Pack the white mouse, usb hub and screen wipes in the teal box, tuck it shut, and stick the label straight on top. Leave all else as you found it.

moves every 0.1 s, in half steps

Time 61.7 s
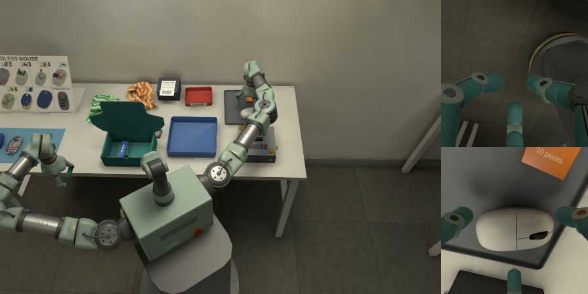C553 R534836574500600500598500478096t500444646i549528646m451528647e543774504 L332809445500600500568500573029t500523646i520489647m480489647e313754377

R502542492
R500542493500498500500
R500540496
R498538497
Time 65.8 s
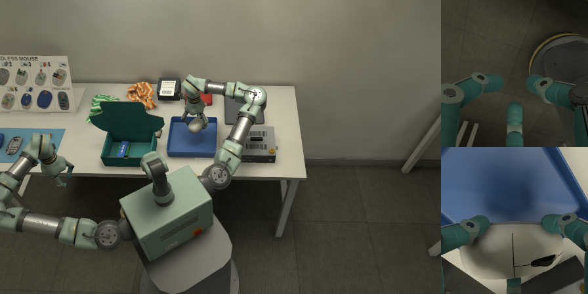C553 R463820531501600500594499534069t500462646i535520646m457524647e531761509 L332809445500600500568500573029t500523646i520489647m480489647e313754377

R354500389499472503500t499504499m522492496
R359500381499472503500t499504499
R362498382499472503500t499504499
R357498392498472501500t499504499
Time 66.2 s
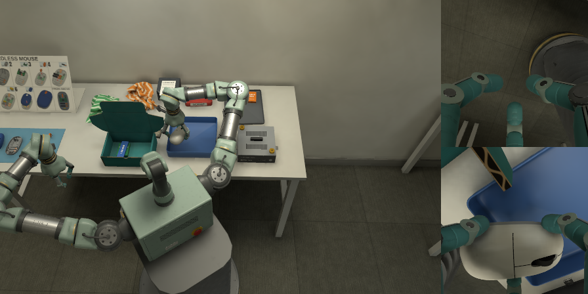C553 R441821514500600500588499548069t500462646i535520646m457524647e514758515 L332809445500600500568500573029t500523646i520489647m480489647e313754377

R347500412498470501500t499504499
R337502441498470501500i485499497m522492496
R329504467498472501500
R325504488500472500500
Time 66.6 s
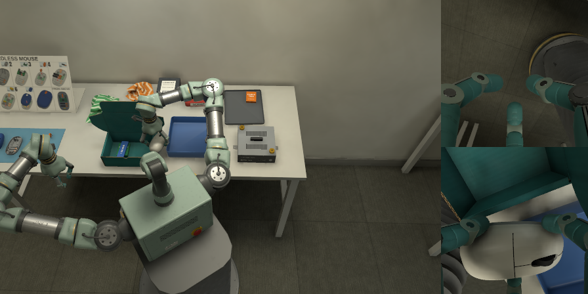C553 R416821505501600500580499560069t500462645i535520646m458524647e488756517 L332809445500600500568500573029t500523646i520489647m480489647e313754377

R331504498501474502500
R355504503501478502500
R388502504501482502500
R430500504t499503500
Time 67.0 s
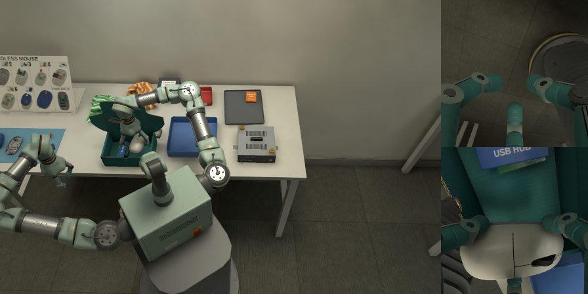C553 R394822505501600500572499569069t500462645i535520646m458524647e465756513 L332809445500600500568500573029t500523646i520489647m480489647e313754377

Rt499503500m523492496
Rt499504499
Rt499504499m523492495
Rt499504499
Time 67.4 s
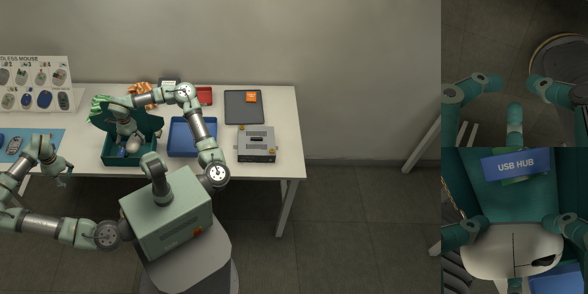C553 R391822505501600500571499570069t500462646i535520646m458525647e461757512 L332809445500600500568500573029t500523646i520489647m480489647e313754377

Rt499503499
Rt499503499
Rt499503499
R504498500t499503499
R505498501
R507498503t499503500
R505498501t499503500
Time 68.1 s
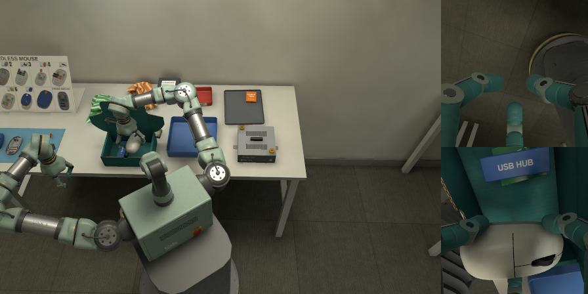C553 R391822506500600500571499570069t500462645i535520646m458525647e461757512 L332809445500600500568500573029t500523646i520489647m480489647e313754377

Rt499504500
Rt499504499
Rt499504499
Rt499503499m522492496
R500502500500496500500t499503499
R490518506500490500500t499503499
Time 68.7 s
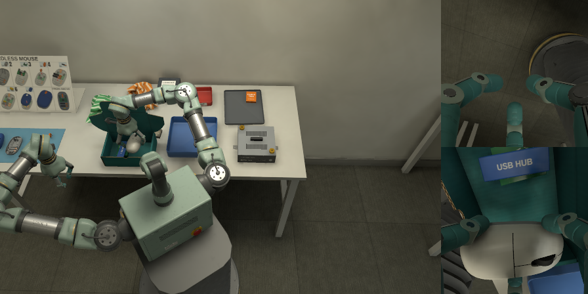C553 R391822506500600500571499571069t500462646i535520646m458525647e461757512 L332809445500600500568500573029t500523646i520489647m480489647e313754377

R482540509500486500500t499503499
R480566510500486500500t499503499m523492495
R485584509500488500500t499503499
R491590505t499503499
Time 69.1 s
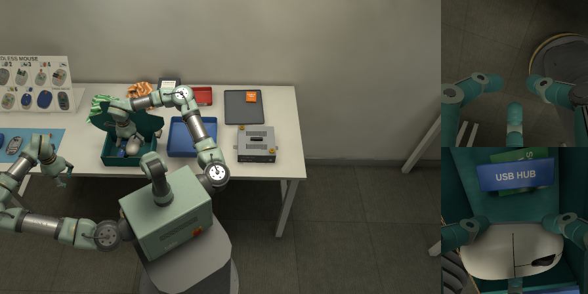C553 R388831507501600500566499575069t500462645i535520646m459525647e458762512 L332809445500600500568500573029t500523646i520489647m480489647e313754377

R497584502t499503500
R502570499t499503500
R503554498t499503500
R503542498t499504499
